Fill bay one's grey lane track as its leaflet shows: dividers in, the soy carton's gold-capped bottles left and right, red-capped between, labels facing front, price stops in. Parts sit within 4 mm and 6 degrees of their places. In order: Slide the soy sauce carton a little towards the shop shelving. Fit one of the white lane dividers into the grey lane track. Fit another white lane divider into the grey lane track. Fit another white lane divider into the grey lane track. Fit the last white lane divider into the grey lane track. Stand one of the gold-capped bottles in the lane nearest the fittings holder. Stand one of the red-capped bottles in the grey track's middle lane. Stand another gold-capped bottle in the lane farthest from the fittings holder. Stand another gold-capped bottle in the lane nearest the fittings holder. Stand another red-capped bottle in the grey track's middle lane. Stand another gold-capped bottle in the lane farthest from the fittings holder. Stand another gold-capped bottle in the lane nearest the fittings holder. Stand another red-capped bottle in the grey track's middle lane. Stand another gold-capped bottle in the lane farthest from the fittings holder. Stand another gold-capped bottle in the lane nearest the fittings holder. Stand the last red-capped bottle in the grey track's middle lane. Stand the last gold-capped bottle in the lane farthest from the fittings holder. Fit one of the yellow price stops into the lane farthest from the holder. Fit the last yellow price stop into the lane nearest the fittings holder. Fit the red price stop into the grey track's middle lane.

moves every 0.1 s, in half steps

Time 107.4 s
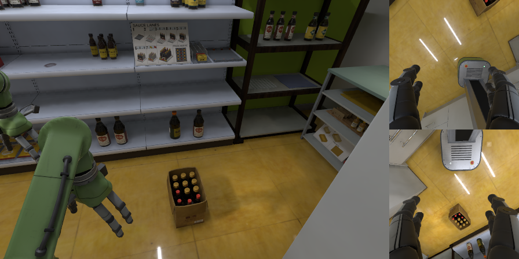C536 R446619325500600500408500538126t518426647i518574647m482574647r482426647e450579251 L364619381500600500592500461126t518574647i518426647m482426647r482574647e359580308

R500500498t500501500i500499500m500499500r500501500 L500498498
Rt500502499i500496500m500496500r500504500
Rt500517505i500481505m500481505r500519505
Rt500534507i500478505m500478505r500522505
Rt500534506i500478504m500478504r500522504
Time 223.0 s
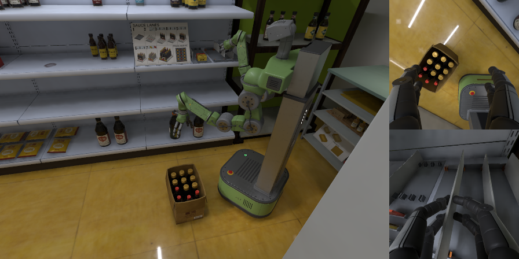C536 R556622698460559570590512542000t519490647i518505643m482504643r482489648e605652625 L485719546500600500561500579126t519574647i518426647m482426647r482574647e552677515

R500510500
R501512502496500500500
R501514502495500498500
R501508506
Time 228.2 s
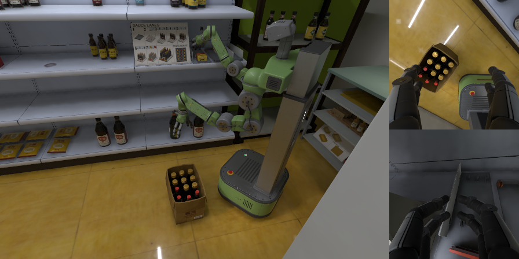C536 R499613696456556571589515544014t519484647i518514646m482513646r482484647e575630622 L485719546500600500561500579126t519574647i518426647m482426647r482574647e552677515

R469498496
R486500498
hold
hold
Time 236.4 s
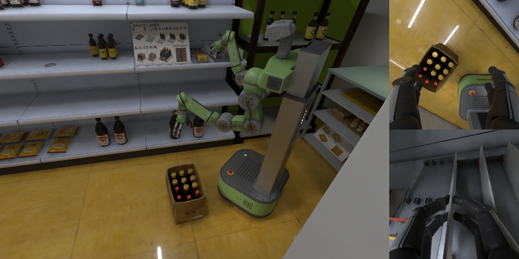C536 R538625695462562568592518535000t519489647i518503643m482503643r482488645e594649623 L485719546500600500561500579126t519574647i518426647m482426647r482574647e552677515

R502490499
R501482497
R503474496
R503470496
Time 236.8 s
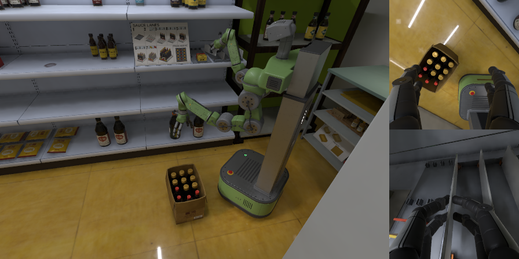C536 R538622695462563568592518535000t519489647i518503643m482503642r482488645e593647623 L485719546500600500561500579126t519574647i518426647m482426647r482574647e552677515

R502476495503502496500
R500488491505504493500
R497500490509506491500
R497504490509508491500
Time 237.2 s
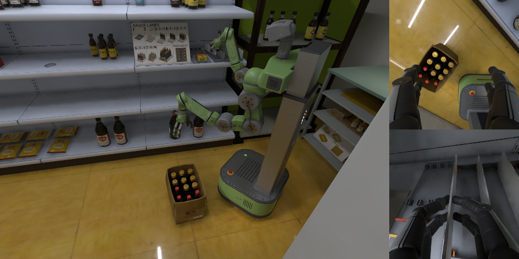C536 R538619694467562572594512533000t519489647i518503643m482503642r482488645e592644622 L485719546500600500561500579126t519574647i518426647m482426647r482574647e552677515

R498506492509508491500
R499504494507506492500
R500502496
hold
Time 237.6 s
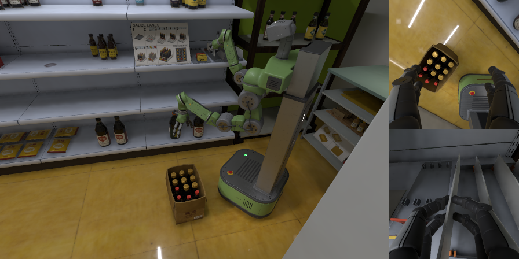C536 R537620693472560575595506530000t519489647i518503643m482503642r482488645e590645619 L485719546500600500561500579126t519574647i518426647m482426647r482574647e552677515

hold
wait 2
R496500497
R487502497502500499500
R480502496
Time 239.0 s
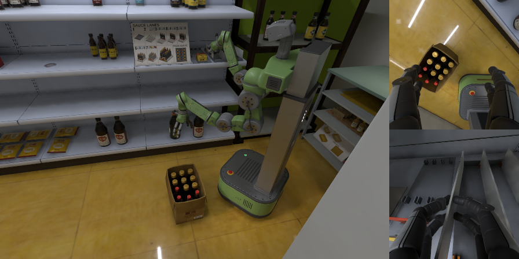C536 R535624694468562572594508534000t519490646i518505643m482504643r482489645e590647620 L485719546500600500561500579126t519574647i518426647m482426647r482574647e552677515

R519500506500492504500i500484491m500484492
R513500504500494504500
R511498504499496503500
hold
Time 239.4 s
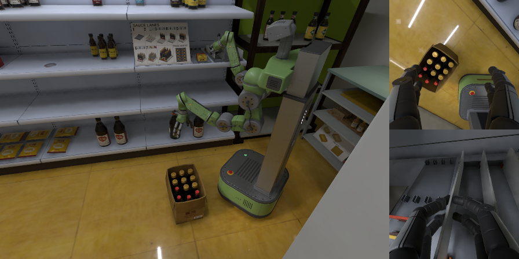C536 R538625695463561570592511538000t519490647i518504642m482502643r482488645e593649622 L485719546500600500561500579126t519574647i518426647m482426647r482574647e552677515

hold
hold
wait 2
R504490498
R504480498
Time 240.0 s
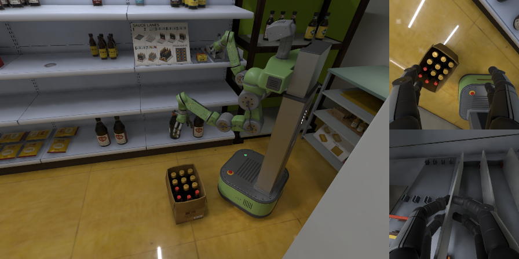C536 R538624695463561570592511538000t519490647i518504642m482502643r482488645e593649622 L485719546500600500561500579126t519574647i518426647m482426647r482574647e552677515

R503472496
R502470495
R502478495504498500500
R503488492508496503500
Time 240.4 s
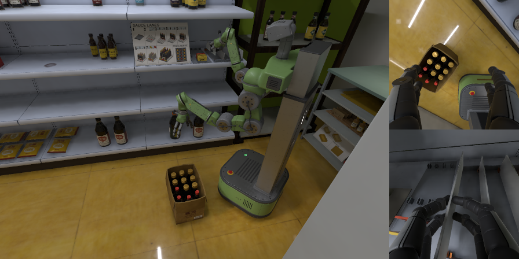C536 R538619695463561570591511539000t519490647i518504642m482502643r482488645e593645622 L485719546500600500561500579126t519574647i518426647m482426647r482574647e552677515

R503504492508494503500
R504512491508494503500
hold
R503502496503500501500
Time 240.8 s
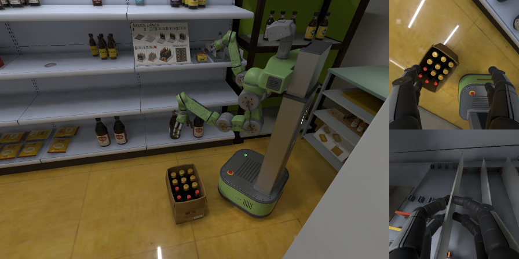C536 R538620693459556572590510543000t519490647i518504642m482502643r482488645e594650621 L485719546500600500561500579126t519574647i518426647m482426647r482574647e552677515

hold
hold
hold
R503502501495500498500
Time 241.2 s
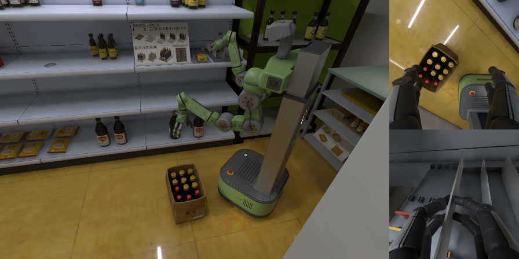C536 R538621693460557572590510542000t519490647i518504642m482502643r482488645e594650621 L485719546500600500561500579126t519574647i518426647m482426647r482574647e552677515

R502506504492500497500
R502512504490500498500
R502514504493500499500
R499512507496500497500
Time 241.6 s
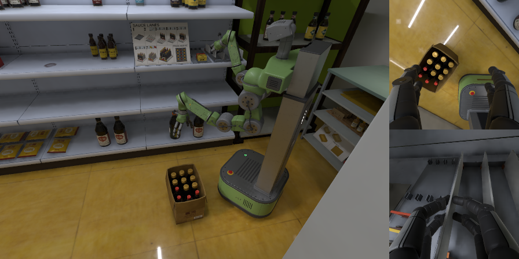C536 R538624694461562568590511542000t519490647i518504642m482502643r482488645e594649622 L485719546500600500561500579126t519574647i518426647m482426647r482574647e552677515

R497506508
hold
hold
hold
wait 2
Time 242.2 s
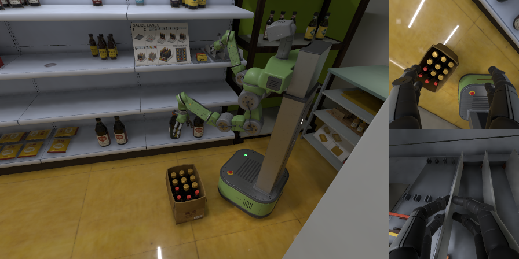C536 R538624695461562568590510542000t519490647i518504642m482502643r482488645e594649623 L485719546500600500561500579126t519574647i518426647m482426647r482574647e552677515

R501502497503500501500
R501506497504500500500
R501512497505502502500
R503514496508502503500
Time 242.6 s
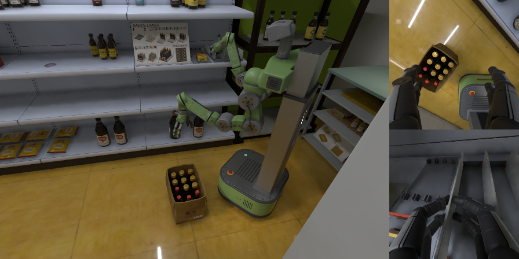C536 R538626695461559570590510541000t519490647i518504642m482502643r482488645e594651622 L485719546500600500561500579126t519574647i518426647m482426647r482574647e552677515

R503512496
R504508498504500500500
hold
hold
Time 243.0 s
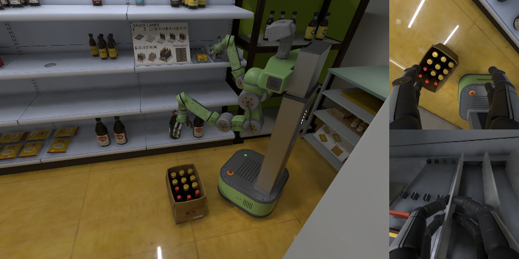C536 R538628695461557572590509542000t519490647i518504642m482502643r482487646e595655620 L485719546500600500561500579126t519574647i518426647m482426647r482574647e552677515

hold
Rt500492500i500513504m500515505r500494500
Rt500487499i500515504m500519506r500491499
Rt500484499i500516504m500520506r500490499
Rt500495500i500509502m500509502r500495500
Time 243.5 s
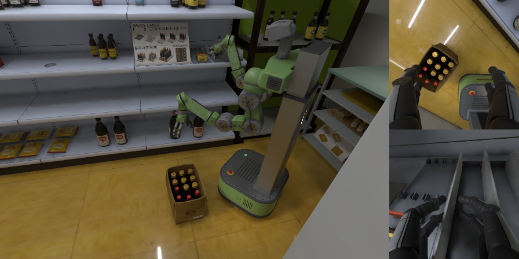C536 R538628695461557572590509542026t519476646i518518646m482519648r482479645e595655620 L485719546500600500561500579126t519574647i518426647m482426647r482574647e552677515

Rt500504501i500499501m500498499r500502501
Rt500508501i500495501m500494499r500505502
Rm500494498r500505501
hold
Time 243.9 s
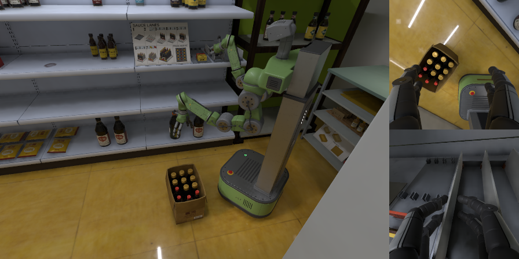C536 R538628695461557572590509542016t519483647i518515647m482515647r482482647e595655620 L485719546500600500561500579126t519574647i518426647m482426647r482574647e552677515

Ri500498500m500498499
Rr500501500
hold
hold
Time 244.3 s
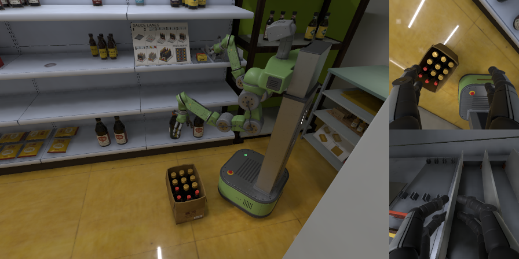C536 R538628695461557572590509542014t519483647i518513647m482513646r482483646e595655620 L485719546500600500561500579126t519574647i518426647m482426647r482574647e552677515

hold
R502490499t499499500i500505500m500505500r500499500 L493498495500504500500t500497500i500502500m500502500r500498500
R502476499t499494500i500510500m500510500r500493500 L482496487498508501500t500492500i500507500m500508500r500493500
R501454497t500488500i500515500m500515500r500488500 L466496472496516500500t500488500i500511500m500511500r500489500
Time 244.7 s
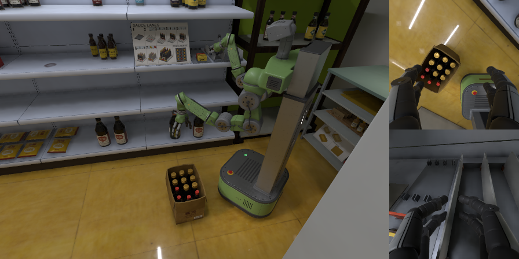C536 R538625695461557572590509542023t518480647i518519647m482519646r482480646e595653621 L482719545500600499565501576121t519569647i518431648m482432647r482569647e551676515

R501440497t500484500i500518500m500518500r500484500 L451496460496522500500t500489499i500510499m500511499r500489499
R504434485t500483500i500519500m500519500r500482500 L438500448495528498500t500492499i500509499m500510499r500490499
R509442469t500488500 L436506440493532499500t500494500i500510500m500511500r500489500
R516460438 L448512441491530500500t500495500i500511500m500512500r500488500
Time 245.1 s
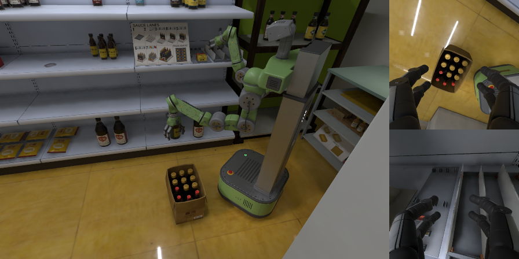C536 R539612690461557572590509542061t518461647i518538647m482538646r482462647e593643621 L469720533501600494579503561097t519557647i518444647m482445647r482555647e541676515

R523480412m500503500 L462516447491526500500t500495500i500511500m500512500r500488500
R527492397 L475522445493524499500t500493500i500511500m500512500r500488500
R528494394 L482530437493526499500t500492500i500511500m500512500r500488500
R527494397 L490538422495530498500t500491500i500511500m500512500r500488500
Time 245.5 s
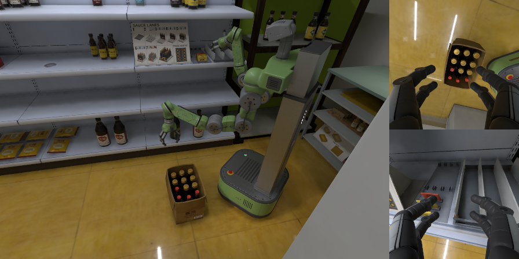C536 R543610672461556573590509542064t518460647i518540647m482540646r482460646e595645609 L464724522501599489588504547078t519550647i518456647m482458647r482542647e536679512

R522494402500500500500 L498542411495532498500t500491500i500511500m500512500r500488500
R511494414505498502500 L510540403496534497500t500491500i500512500m500511500r500489500
R495492433512496505500 L520532401498536496500t500491500i500506500m500505500r500495500
R480492452521492510500 L526522400501536497500t500489500i500506500m500504500r500496500
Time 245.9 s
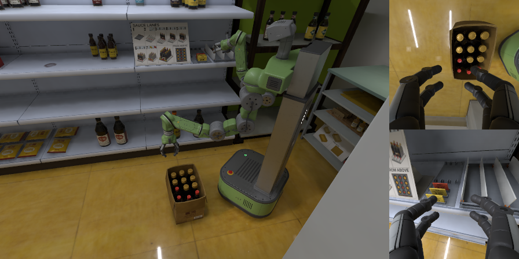C536 R545608652457550575589509545064t518460647i518540647m482540646r482460646e597648597 L466733500501599488598502520053t519537647i518468647m482470647r482530647e540686505

R470494463526490512500 L528512399503536496500i500501499m500501500r500499500
R466494468529490513500 L528502399505536497500t500492498i500516496m500516496r500484496
R464492469531488513500 L529494401508536498500t500499500i500503500m500501500r500499500
R464490469531488513500 L530488400508536498500t500496499i500504499m500505499r500495499
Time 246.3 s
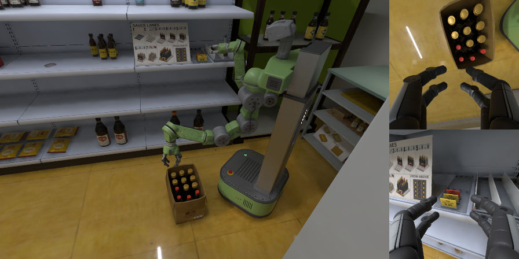C536 R536606645447528580584506554064t518460647i518540647m482540646r482460646e594659591 L472734478500600493600500493037t519530646i518477646m482478646r482522645e545690497

R467490470530488514500 L529484402508534498500t500498501i500495502m500494502r500506502
R467492470530488514500 L525482416508530498500m500496501r500504501
R468492471530490514500 L521484429508526498500i500497501
R473494478524492513500 L515488450504518500500
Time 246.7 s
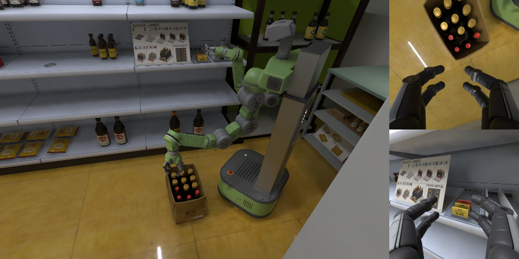C536 R529603639439506579579502561064t518460647i518540647m482540646r482460646e595670586 L476731461500600500596500472038t519527646i518473647m482473647r482527647e545689490

R482496482518494509500 L509490469502512499500
R494496492509496504500
R499498498 L503496496
hold
hold
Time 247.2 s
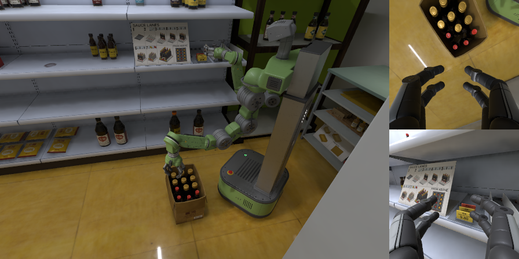C536 R527603637437500578578501563064t518460647i518540647m482540646r482460646e596674585 L477730458500600500595500469038t519527646i518473647m482473647r482527647e545688488

B499499499
B495492490
B487481475
B478468459
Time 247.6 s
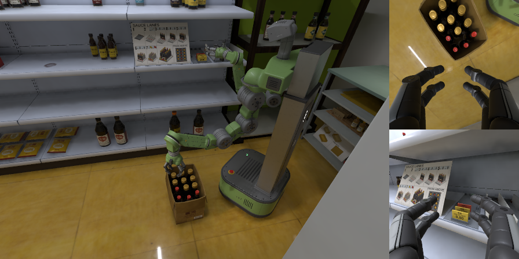C536 R530603639439500579579500561064t518460647i518540647m482540646r482460646e602674588 L478731462501600500594499467038t519527646i518473647m482473647r482527647e548688492

B471460448
B469457445
B472462449
B479470460
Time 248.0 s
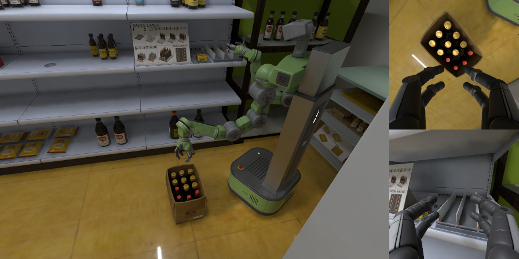C536 R574603660453500588588501547064t518460647i518540647m482540646r482460646e632674596 L492730493500600499588500452038t519527646i518473647m482473647r482527647e563688510

R492500496502500499500 B488483477
hold
hold
hold
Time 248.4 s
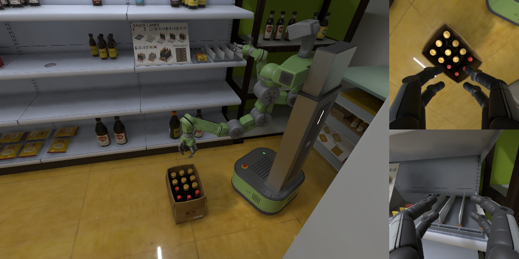C536 R583603663456500590590500544064t518460647i518540647m482540646r482460646e639674597 L495730500500600500586499448038t519527646i518473647m482473647r482527647e567688514

hold
L506494501501500502500
hold
hold
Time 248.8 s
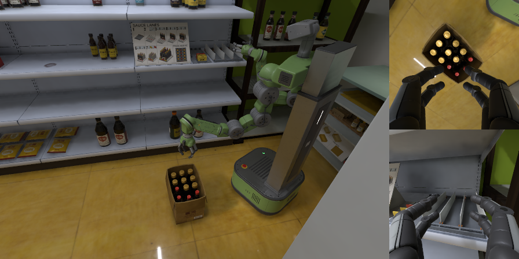C536 R583603663456500590590500544064t518460647i518540647m482540646r482460646e639674597 L495730500500600500586500448038t519527646i518473647m482473647r482527647e568688514

hold
hold
hold
R502508493500498500500 L502506499500504500500
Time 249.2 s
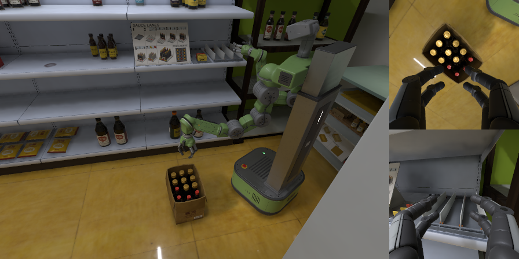C536 R583603663456500590590500544064t518460647i518540647m482540646r482460646e639674597 L495730500500600500586500448038t519527646i518473647m482473647r482527647e567688514

R497518484500496500500 L502520499500510500500
R489536471500492500500 L500538497500520500500
R484554456500490500500e543536470 L502554496498528501500e508518501
R480570444500486500500 L501562494500534503500
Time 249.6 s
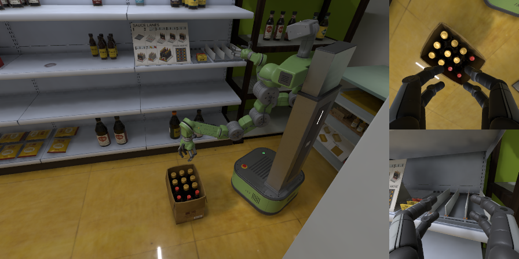C536 R580611657452500587587500548064t518460647i518540647m482540646r482460646e644679593 L494738500501600500578500437038t519527646i518473647m482473647r482527647e568691514

R477580438500484500500 L502566493501536502500
R475584435500484500500 L500566490501536502500
R474586434500482500500 L500564487498536501500
R474586434500482500500 L499562483498536501500
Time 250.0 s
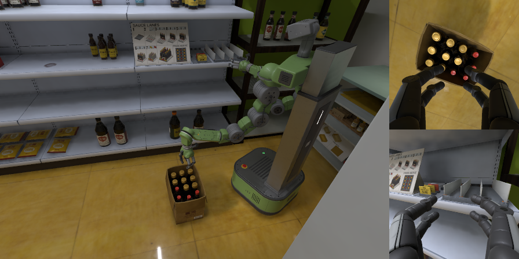C536 R574628643441500581581500559064t518460647i518540647m482540646r482460646e657690586 L494753498501600501559500419038t519527646i518473647m482473647r482527647e569696513

R474586434500482500500 L499560480500536503500
R471586436498484501500 L496556477500534503500
R469586440498484501500 L496552477498532501500
R464588444500482500500 L499538480498526501500
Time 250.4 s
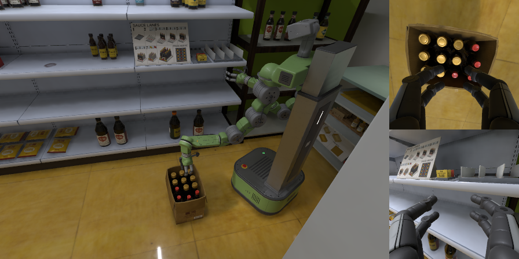C536 R569645631433500574574500567064t518460647i518540647m482540646r482460646e669697583 L493764494501600501539500408038t519527646i518473647m482473647r482527647e567698511

R461588447500482500500 L500524487500516503500
R456588450500482500500 L501510494500508503500
R453588456500484500500
R447590461500484500500
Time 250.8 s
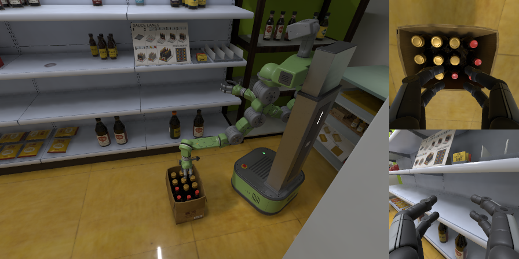C536 R559664619424500565565500576064t518460647i518540647m482540646r482460646e674701583 L493769491500600500529500404038t519527646i518473647m482473647r482527647e567698511

R444588466500482500500
R442588470500482500500
R440586474500484500500
R437586477500484500500
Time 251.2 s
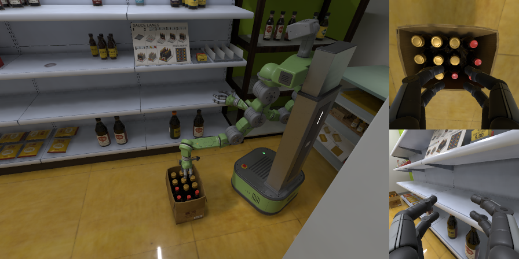C536 R546683612417500556556500583064t518460647i518540647m482540646r482460646e671704583 L493769491500600500529500404038t519527646i518473647m482473647r482527647e567698511

R434586480500484500500
R432586484500486500500
R431582489500488500500
R433566501500490500500
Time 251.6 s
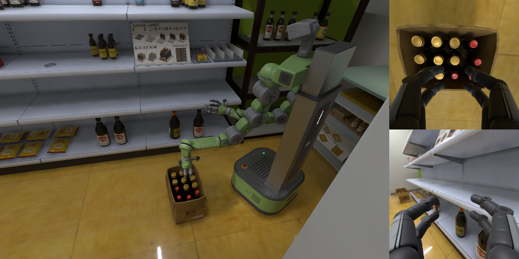C536 R530704607412499547547500588064t518460647i518540647m482540646r482460646e662705582 L493769491500600500529500404038t519527646i518473647m482473647r482527647e567698511

R439548511
R456530516
R473516514499498498500
R489504509
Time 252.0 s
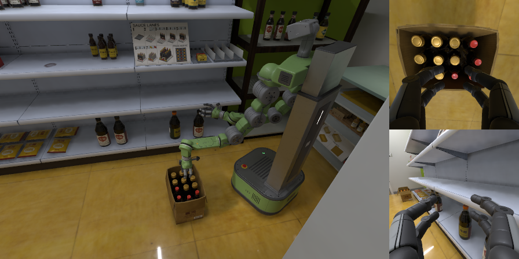C536 R520712609411499545545500589064t518460647i518540647m482540646r482460646e652704583 L493769491500600500529500404038t519527646i518473647m482473647r482527647e568698511

R498498504
hold
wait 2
R501498502
hold
